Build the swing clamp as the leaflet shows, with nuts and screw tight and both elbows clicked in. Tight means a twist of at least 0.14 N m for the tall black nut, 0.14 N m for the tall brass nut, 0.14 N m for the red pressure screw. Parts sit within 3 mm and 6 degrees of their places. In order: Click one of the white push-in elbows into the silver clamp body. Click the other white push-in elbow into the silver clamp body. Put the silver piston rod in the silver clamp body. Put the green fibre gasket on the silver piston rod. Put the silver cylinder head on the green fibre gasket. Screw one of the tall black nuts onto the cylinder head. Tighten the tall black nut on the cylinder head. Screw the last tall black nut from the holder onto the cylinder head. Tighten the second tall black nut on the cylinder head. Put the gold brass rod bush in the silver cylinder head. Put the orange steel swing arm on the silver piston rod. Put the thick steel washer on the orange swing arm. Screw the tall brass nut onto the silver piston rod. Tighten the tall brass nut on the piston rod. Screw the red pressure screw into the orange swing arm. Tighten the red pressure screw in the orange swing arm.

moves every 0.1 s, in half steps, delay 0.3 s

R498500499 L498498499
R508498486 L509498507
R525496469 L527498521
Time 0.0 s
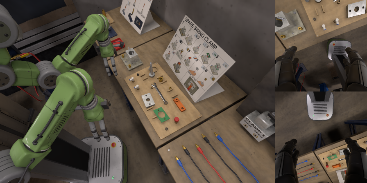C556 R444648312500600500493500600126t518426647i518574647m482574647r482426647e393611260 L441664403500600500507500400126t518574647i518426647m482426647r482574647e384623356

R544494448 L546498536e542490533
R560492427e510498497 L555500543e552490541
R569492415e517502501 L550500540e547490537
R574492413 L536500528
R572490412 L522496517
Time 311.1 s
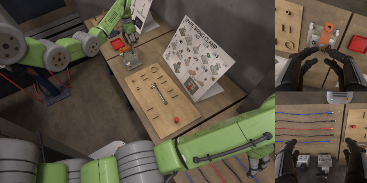C556 R557640279500600500453500588126t518426647i518574647m482574647r482426647e485601261 L465672455500600499427500568017t518517646i518484646m482483647r482517646e424614390

L480496497500374500500
L481498492500376500500
L481498488500374500500
L482500484500374500500
L488498483500380500500t500498500i500502500m500503500r500498500
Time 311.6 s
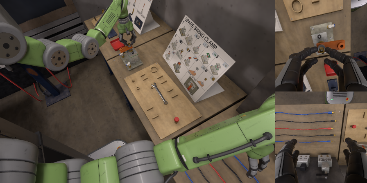C556 R557640279500600500453500588126t518426647i518574647m482574647r482426647e485601261 L460671456500600500407500464017t518517646i518484646m482483647r482517646e421617390

L492498484500408500500t500496500i500505500m500505500r500496500
L497498490500450500500t500496500m500505500
L499498502500522500500t501500500i500501500m500501500r500500501
L504498511500586500500t500497499i500506498m500506498r500496499
L509498515500620500500t500493497i500511495m500510495r500491496
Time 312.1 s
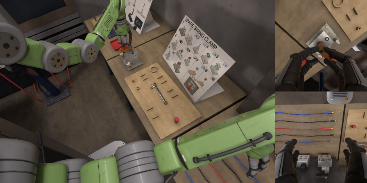C556 R557640279500600500453500588126t518426647i518574647m482574647r482426647e485601261 L457671453500600500476500403012t518514646i518486647m482486647r482514646e419622387

L513498513500626500500t500492497i500512495m500511495r500489495
L514498508501626498500t500492497i500512495m500509496r500491496
L518496504501626498500t500491496i500512495r500493497
L517496498500626500500t500490496i500514494m500507497r500492497
L518496496500626500500
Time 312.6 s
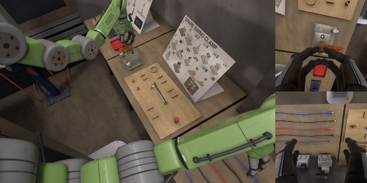C556 R557640279500600500453500588126t518426647i518574647m482574647r482426647e485601261 L459672456500600500413500450009t519513646i518488646m482495643r482507644e420619389

L516496492500626500500
L515496487501626498500
L514496483501626498500
L509496482500626500500
L506496479500626500500
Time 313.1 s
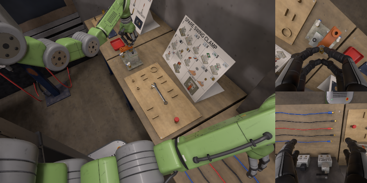C556 R557640279500600500453500588126t518426647i518574647m482574647r482426647e485601261 L464672456500600500417500556008t519513646i518489646m482495643r482507644e423615390

L502496478500626500500
L497498478500626500500
L493496479500626500500
L489496481500626500500
L485496483500626500500
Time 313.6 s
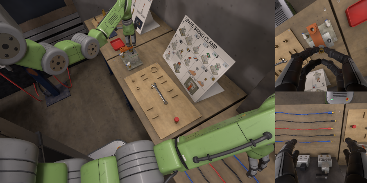C556 R557640279500600500453500588126t518426647i518574647m482574647r482426647e485601261 L466671451500600500514500599008t519513646i518489646m482495643r482507644e423615387

L483498486500626500500
L480496490500626500500
L481496492500626500500i500513495
L480498497500626500500
L480498502500626500500
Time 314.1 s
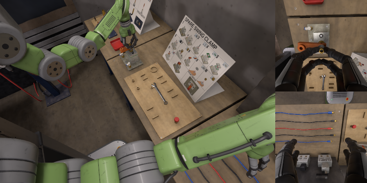C556 R557640279500600500453500588126t518426647i518574647m482574647r482426647e485601261 L463672448500600500595500532008t519513646i518489646m482495643r482507644e421615383

L482496506500620500500t499493497i500510496m500505498r500495498
L488498506500592500500t500498499i500503499m500502499r500498499
L493498502500558500500t500501500i500499500m500499500r500501500
L496498499501528498500t500501500i500499500m500499500r500501500
Lt500502500i500499500m500498500r500502500
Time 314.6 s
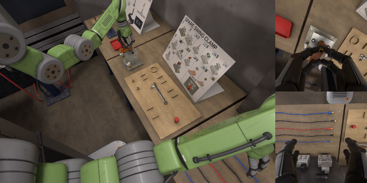C556 R557640279500600500453500588126t518426647i518574647m482574647r482426647e485601261 L458671449500600500573500431009t519512646i518488646m482495643r482507644e418612383

Lt500502500i500499500m500498500r500502500
hold
L500498497500492500500i500499499
L505498494500450500500
L510500490500406500500
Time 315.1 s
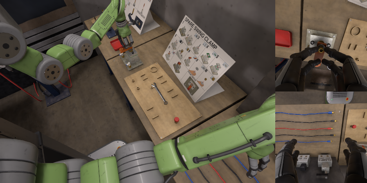C556 R557640279500600500453500588126t518426647i518574647m482574647r482426647e485601261 L458671449500600500559500419014t519515646i518485647m482492644r482509644e418612383

Re503502502 L514498488500380500500e510506500
L516498490500374500500
L517498495500374500500
L517500501500374500500
L516498505500374500500m500497501r500502501
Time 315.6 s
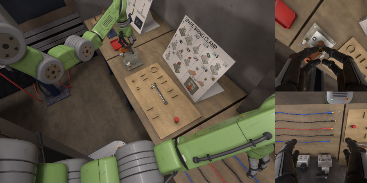C556 R557640279500600500453500588126t518426647i518574647m482574647r482426647e485601261 L460671448500600500596500472016t519515646i518484646m482491644r482510644e419613382

L515498507500374500500i500500501m500494502r500504502
L513498510500376500500t500501500i500499501m500493502r500505502
L509498515500374500500r500504501
L505498517501374498500m500497501r500503501
L501496518501374498500m500498501
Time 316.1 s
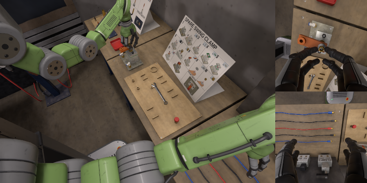C556 R557640279500600500453500588126t518426647i518574647m482574647r482426647e485601261 L465672449500600500567500574016t519515646i518484646m482488645r482512645e422615384

L496498518500374500500
L492498517500374500500r500501500
L487498513500374500500
L484498510500374500500
L483496509500374500500
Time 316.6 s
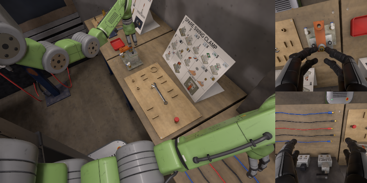C556 R557640279500600500453500588126t518426647i518574647m482574647r482426647e485601261 L466672454500600500463500593017t519516646i518483647m482484646r482516647e424614388

L481498505500376500500
L480498500500376500500
L479498494500374500500
L479498491500374500500
L481498488500374500500
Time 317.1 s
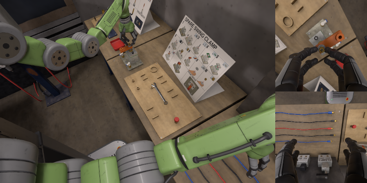C556 R557640279500600500453500588126t518426647i518574647m482574647r482426647e485601261 L462672456500600500400500508017t519517646i518483647m482484647r482517646e422616390

L484498485500374500500
L488498483500380500500t500498501i500503500m500503500r500497500
L492498484500408500500t500496501i500505500m500505500r500495500
L496498492500450500500t500496500
L500498500500522500500t500497498i500506498m500505498r500495498
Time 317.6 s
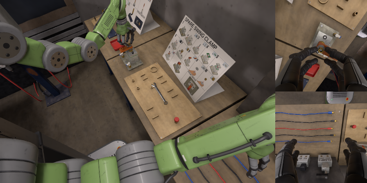C556 R557640279500600500453500588126t518426647i518574647m482574647r482426647e485601261 L458672454500600500449500414017t519516646i518483647m482484647r482517646e419620388

L504498511500586500500t500494497i500510496m500509496r500491496
L509498515500620500500t500493497i500511495m500509496r500491496
L513498513500626500500t499491497i500513495m500509496r500491496
L515498507500626500500i500514495m500508497r500492497
L516496502502626501500t500491496i500514494m500508497
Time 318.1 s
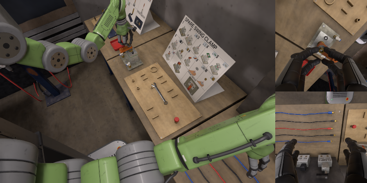C556 R557640279500600500453500588126t518426647i518574647m482574647r482426647e486601261 L458672455500600500434500425009t519513646i518488646m482493644r482507644e420620388

L516496500501626498500
L518498496500626500500t500492497i500513495m500506498r500494498
L516496492500626500500t500493497i500512495m500505498r500495498
L515496487500626500500i500511495
L512498484501626498500t499494498i500510496m500504498r500496498
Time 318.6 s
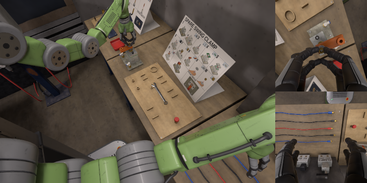C556 R557640279500600500453500588126t518426647i518574647m482574647r482426647e485601261 L462672456500600500401500515008t519512646i518488646m482494644r482506644e422616390

L509496482501626498500m500503499r500497499
L506496479500626500500i500509497
L503498477500626500500t500494498i500508497
L499498479500626500500m500502499r500498499
L493498479500626500500t500495498i500507497m500501499
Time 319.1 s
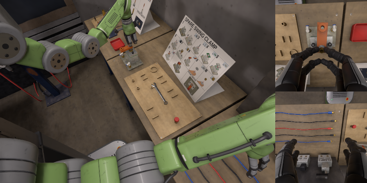C556 R557640279500600500453500588126t518426647i518574647m482574647r482426647e485601261 L466672453500600500481500598009t518513646i518488646m482494644r482507644e423615388

L489498481500626500500t500496498r500499499
L485498483500626500500i500506498
L483498486500626500500m500501500r500499500
L480498490500626500500t500494498i500509497m500503499r500497499
L479498494500626500500t500493497i500511495m500505498r500495498
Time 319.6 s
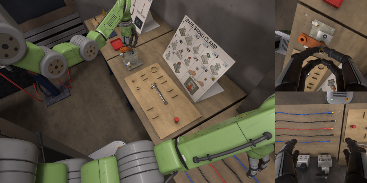C556 R557640279500600500453500588126t518426647i518574647m482574647r482426647e485601261 L464672448500600500579500561009t519513646i518488647m482493644r482507644e421615384

L478498498500626500500
L480498502500626500500m500504498r500496498
L482498506500620500500t500496499i500508497m500503499r500497499
L488498506500592500500t500499500i500503500m500501500r500499500
L493496502500550500500t500501500i500499500m500499500r500501500
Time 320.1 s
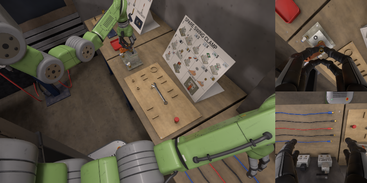C556 R557640279500600500453500588126t518426647i518574647m482574647r482426647e486601261 L460672448500600500594500466009t519512646i518488646m482494644r482507644e419614382

L502498494500478500500t500501500i500499500m500499500r500501500
Re503502502 L509500489500414500500t500502500i500498500m500498500r500502500e505504497
Re503496502 L514500488500382500500t500503500i500498500m500497500r500503500
L517498491500374500500t500501500
L518498496500374500500i500498499
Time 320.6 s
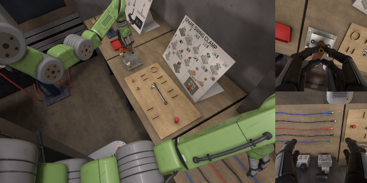C556 R557640279500600500453500588126t518426647i518574647m482574647r482426647e486601261 L459672448500600500576500434012t519514646i518486647m482492645r482508644e418612383

L517498501500374500500
L518498504500374500500m500498500r500502500
L515498507500374500500t500501500m500496501r500503501
L511498511500376500500m500496501r500504501
L509498515500374500500
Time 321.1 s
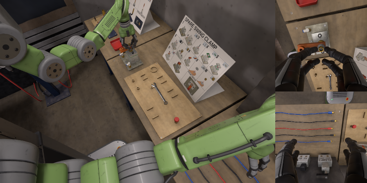C556 R557640279500600500453500588126t518426647i518574647m482574647r482426647e485601261 L463672448500600500592500538016t519515646i518483646m482490645r482511644e420615383

L505498517502374501500t499501500m500498501r500502501
L499498517502374501500m500498501r500502501
L496498518500374500500m500498501r500502501
L492498517501374498500
L489496514501374498500
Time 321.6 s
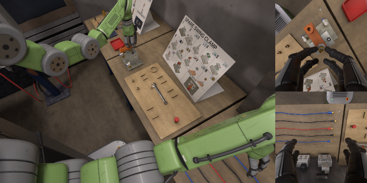C556 R557640279500600500453500588126t518426647i518574647m482574647r482426647e485601261 L466672452499600500496500600018t518517646i518483646m482485646r482515646e424615388

L484498510500376500500
L481498508500374500500
L481498505500374500500
L480498500500374500500
L480496497500374500500
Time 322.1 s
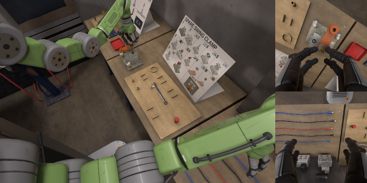C556 R557640279500600500453500588126t518426647i518574647m482574647r482426647e485601261 L464672456500600500414500551018t518517646i518483646m482484646r482516646e423615390

L479498491500374500500m500499500r500501500
L481498488500376500500
L484500485500374500500
L488498483500382500500
L493498487500424500500
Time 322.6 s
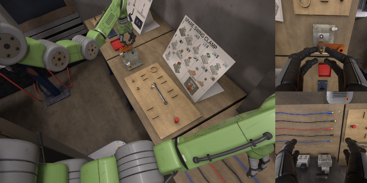C556 R557640279500600500453500588126t518426647i518574647m482574647r482426647e485601261 L459672456500600500417500444018t518517646i518483646m482484646r482516646e421619389

L498498493500470500500
hold
hold
L498498496500486500500t500498500i500502500m500502500r500498500
L497498495500480500500t500495500i500504500m500505500r500495500
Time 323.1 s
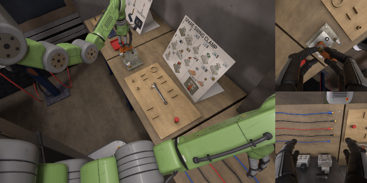C556 R557640279500600500453500588126t518426647i518574647m482574647r482426647e485601261 L457672453500600500470500405018t518517646i518483646m482483646r482517646e419622387

L499498502500526500500
L503498510500584500500i500504500
L509498512500618500500t500497498i500505498m500505498r500495498
L513498510500626500500t500493497i500510496m500509496r500491496
L515498510500628500500t500491496i500513495m500512495r500488495
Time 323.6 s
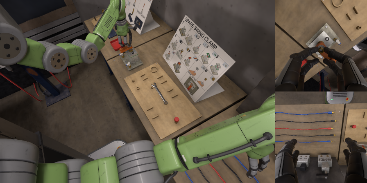C556 R557640279500600500453500588126t518426647i518574647m482574647r482426647e485601261 L458672454500600500452500412012t518513647i518485647m482488646r482513646e419621388

L515496507501626498500
L516496502501626498500t500490496i500513495m500508497r500492497
L517496498501626498500
L517496495502626501500t499492497i500512495m500507497r500493497
L516498490502626501500t499493497i500511495m500505497r500495497
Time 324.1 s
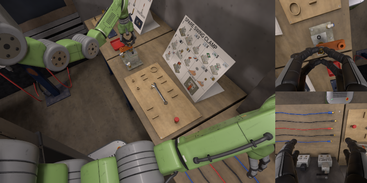C556 R557640279500600500453500588126t518426647i518574647m482574647r482426647e485601261 L461672456500600500400500493008t519512646i518488646m482494644r482506644e421617390

L514498485500626500500i500510496m500504498r500496498
L511496483500626500500t500494498i500509497
L509496482501626498500m500504499r500496499
L504498478501626498500
L500498477500626500500m500503499r500497499
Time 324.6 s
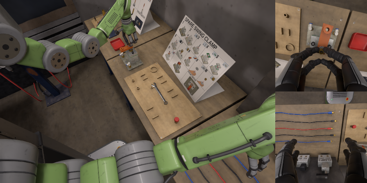C556 R557640279500600500453500588126t518426647i518574647m482574647r482426647e485601261 L465672454500600500449500586008t519512646i518488646m482494644r482506644e423615389

L496498476500626500500t499495498i501508497m500502499r500498499
L492498478500626500500t499496498i501506497m500501499r500499499
L488498480500626500500t499497499i501505498m500500499r500500499
L485498483500626500500i501504498m500499500r500501500
L483498486500624500500t499495498i501506497m500502499r500498499
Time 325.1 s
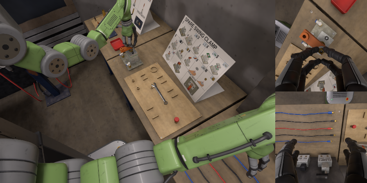C556 R557640279500600500453500588126t518426647i518574647m482574647r482426647e485601261 L465672450500600500555500583008t519512646i518488646m482493644r482507644e422616386

L480500490500626500500t499493498i501508497m500504499r500496499
L479500494499626502500t499494497i501509496
L480498500499626502500i501510496
L482498504500620500500t500496498i501507497m500503499r500497499
L485498503498592499500t500498500i500502500m500501500r500499500
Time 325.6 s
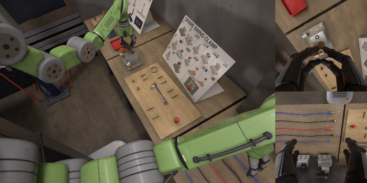C556 R557640279500600500453500588126t518426647i518574647m482574647r482426647e485601261 L461672448500600501599500488009t519512646i518487646m482493644r482507644e419615382

L490498500498550499500t500500501i500499500m500499500r500501500
Re504502501 L501500493500478500500t500501500i500498500m500498500r500502500e504492501
L509500489500414500500t500502500i500498500m500498500r500502500
L514500488500382500500t500503500i500498500m500497500r500503500
L517500491500374500500t500503500i500498500
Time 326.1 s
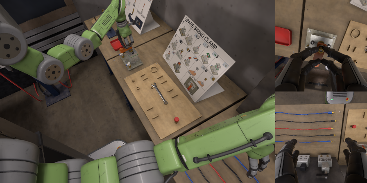C556 R557640279500600500453500588126t518426647i518574647m482574647r482426647e485601261 L458672449500600500564500423011t519513647i518486646m482493645r482507645e418612383

L518498496500374500500
L517498501500374500500i500500499r500501500
L516498505500374500500i500501500m500498500r500502500
L515498507500374500500m500496501r500503501
L513498510500374500500r500503501
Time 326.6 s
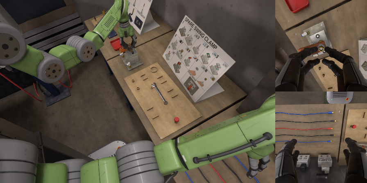C556 R557640279500600500453500588126t518426647i518574647m482574647r482426647e485601261 L462672448500600500599500516018t519516647i518483647m482490645r482510644e420614382

L507498513500374500500
L505498517500374500500
L499496517501374498500r500501500
L496498518501374498500
L492498517500374500500
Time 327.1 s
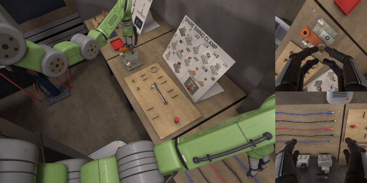C556 R557640279500600500453500588126t518426647i518574647m482574647r482426647e485601261 L466672450500600500529501596017t519517647i518484646m482486645r482513645e423615386

L489498514500374500500
L484498510500374500500
L481498508500374500500
L481496505500374500500
L480498500500374500500
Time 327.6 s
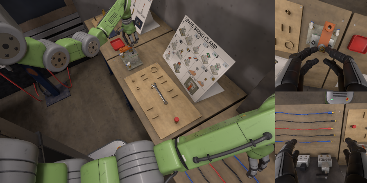C556 R557640279500600500453500588126t518426647i518574647m482574647r482426647e485601261 L465672455500600500427500568017t519517647i518484646m482486645r482514645e423615390

L481498495500376500500m500498501r500501501
L479500491500376500500i500499500r500502501
L481498488500374500500m500498501r500502501
L484498485500374500500
L488498483500380500500t499497500i500503500m500502500r500498500
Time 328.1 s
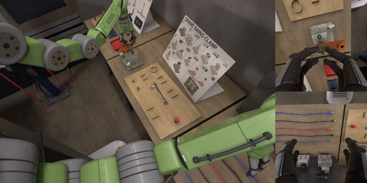C556 R557640279500600500453500588126t518426647i518574647m482574647r482426647e485601261 L460672456500600500407500464017t519517647i518484646m482485646r482515646e421617390

L491498485500408500500t499495500i500505500m500504500r500496500
L495498491500450500500m500504500
L500498500500522500500t500497498i500504498m500504498r500496498
L505500509500586500500t500495497i500508496m500507497r500493497
L509500515500618500500t500494497i500509496m500508497r500492497
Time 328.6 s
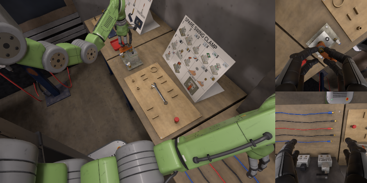C556 R557640279500600500453500588126t518426647i518574647m482574647r482426647e485601261 L457672453500600500475500403012t518514647i518485647m482486646r482514646e419622387

L513498513500626500500t500492497i500511496m500509497r500491497
L514498508500626500500t500491497i500512496m500507497r500493497
L516498505502626501500t500490497i500513496m500508497r500493497
L518498499502626501500t500490496i500514495r500493497
L518498494500626500500i500513495m500507497
